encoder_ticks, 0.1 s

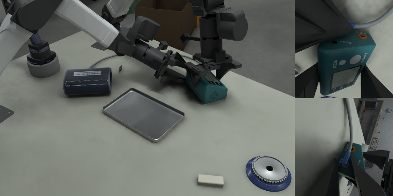R joints 60 47 90 -14 132 94, 440 193 22, 89 20 -41, 30 41 86, 29. L joints 17 43 64 60 86 -21, 509 166 35, 20 -14 -97, 63 78 2, 74. Camera 780 -549 564, -44 65 -62, 84 54 -3
2728,2582,3077,1887,3546,3118,29,2243,2539,2777,2725,3025,1805,74

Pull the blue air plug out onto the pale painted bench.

2728,2582,3073,1888,3543,3117,12,2243,2539,2777,2724,3025,1804,67
